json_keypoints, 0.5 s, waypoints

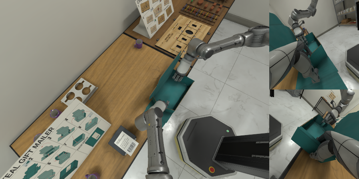R 556 -129 762, 7 -1 -100, -4 100 -2, 15, tips 17 40 135, 25 72 136, 7 71 135, -11 69 132. L 525 142 761, -14 -23 -96, 1 97 -24, 29, tips 15 -19 122, 16 -82 123, 7 -47 80, -11 -43 71. Base. Camera 528 393 1548, 27 -31 -91, -81 -58 -4
{"right": {"points": [547.4, -127.5, 882.0, 556.2, -146.7, 762.6, 554.9, -111.8, 762.0], "thumb": [16.8, 40.2, 135.0], "index": [25.3, 71.7, 135.9], "middle": [6.5, 71.1, 135.1], "ring": [-11.3, 68.7, 131.6]}, "left": {"points": [542.2, 170.6, 876.9, 525.3, 166.3, 755.6, 524.6, 118.6, 767.4], "thumb": [14.6, -19.1, 121.7], "index": [16.4, -82.2, 123.3], "middle": [6.7, -46.9, 79.8], "ring": [-10.9, -43.2, 71.0]}, "base": [0.0, 0.0, 0.000]}

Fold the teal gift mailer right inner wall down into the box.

{"right": {"points": [547.8, -127.9, 881.5, 556.3, -139.6, 762.0, 555.5, -119.6, 761.6], "thumb": [20.3, 71.7, 119.9], "index": [22.9, 51.6, 129.4], "middle": [6.5, 62.4, 132.1], "ring": [-11.3, 63.3, 129.6]}, "left": {"points": [542.0, 169.0, 870.8, 523.1, 165.4, 749.9, 522.4, 117.8, 761.3], "index": [16.3, -83.1, 123.3], "middle": [7.3, -47.6, 81.8], "ring": [-10.9, -43.2, 74.0]}}
